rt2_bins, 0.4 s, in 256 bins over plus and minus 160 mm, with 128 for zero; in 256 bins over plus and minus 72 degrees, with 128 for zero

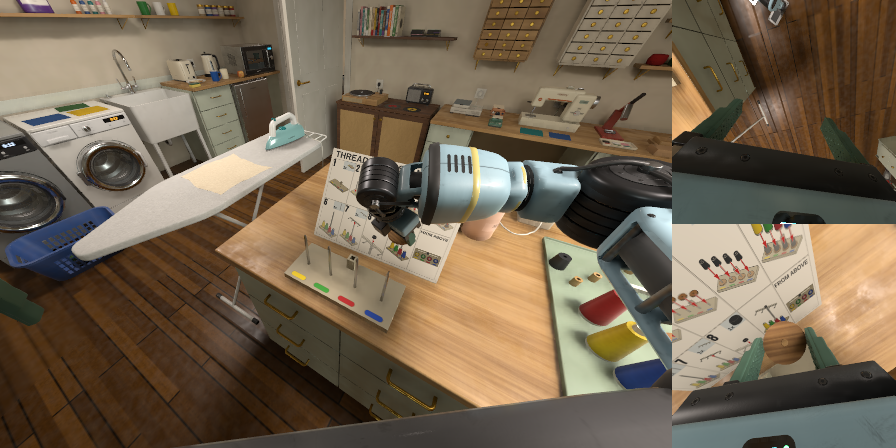R 527 -206 175, 25 -44 -86, -86 -51 1, 57. L 280 396 311, 0 0 -100, -43 90 0, 110. Base. Camera 146 -8 566, 74 -7 -67, -10 -100 0

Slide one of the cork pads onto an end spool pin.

0 145 206 131 128 128 145 146 128 128 128 128 128 128 0 128 128 128
